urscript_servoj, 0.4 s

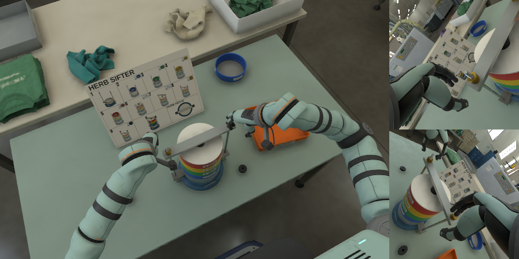R joints 66 45 -28 115 102 -119 75, 488 -105 331, 0 0 -100, 86 51 0, 40, tips 13 13 104, 18 66 105, 3 66 105. L joints 71 55 -43 104 91 -95 66, 554 149 296, 1 0 -100, -93 36 -1, 41, tips 12 -13 105, 18 -66 106, 4 -66 105. Torso joints 255. Base. Camera 195 158 1062, 43 -17 -89, -43 -90 -3
servoj([1.1582, 0.7809, -0.4887, 2.0126, 1.7757, -2.0688, 1.3072]) # right
rq_move(128) # right
set_thumb([0.013, 0.013, 0.104]) # right
set_index([0.018, 0.066, 0.105]) # right
set_middle([0.003, 0.066, 0.105]) # right
servoj([1.2374, 0.9617, -0.7579, 1.8235, 1.5840, -1.6498, 1.1563]) # left
rq_move(126) # left
set_thumb([0.012, -0.013, 0.105]) # left
set_index([0.018, -0.066, 0.106]) # left
set_middle([0.004, -0.066, 0.105]) # left
set_torso([0.255])
set_base([0.000, 0.000, 0.0000])

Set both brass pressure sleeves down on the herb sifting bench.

servoj([1.1550, 0.6792, -0.4700, 1.8152, 1.6445, -2.0137, 1.1219]) # right
rq_move(129) # right
set_thumb([0.012, 0.013, 0.104]) # right
set_index([0.018, 0.065, 0.105]) # right
servoj([1.3020, 0.9148, -0.7611, 1.8354, 1.6725, -1.6773, 1.0976]) # left
set_thumb([0.012, -0.012, 0.105]) # left
set_base([0.000, 0.000, 0.0005])
